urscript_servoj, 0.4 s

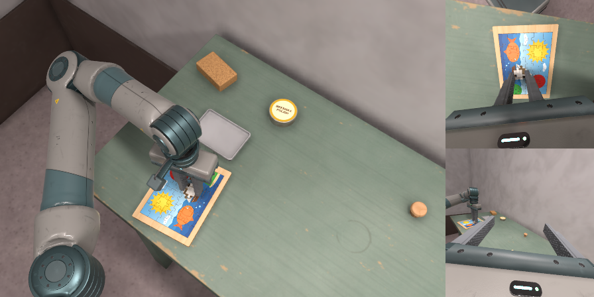R joints 74 30 -22 85 -62 75 -34, 658 -112 322, 6 100 -7, 100 -6 4, 128. L joints 93 93 -63 141 -67 108 -67, 301 440 33, 1 0 -100, -88 48 -1, 27. Torso joints 463. Camera 354 32 995, 3 46 -89, 99 -12 -3
servoj([1.2838, 0.5309, -0.3870, 1.4801, -1.0761, 1.3148, -0.5877]) # right
rq_move(0) # right
servoj([1.6203, 1.6177, -1.1010, 2.4526, -1.1623, 1.8866, -1.1720]) # left
rq_move(201) # left
set_torso([0.463])

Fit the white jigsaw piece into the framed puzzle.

servoj([1.6108, 1.6423, -1.1086, 2.4598, -1.1691, 1.8814, -1.2360]) # left
rq_move(207) # left
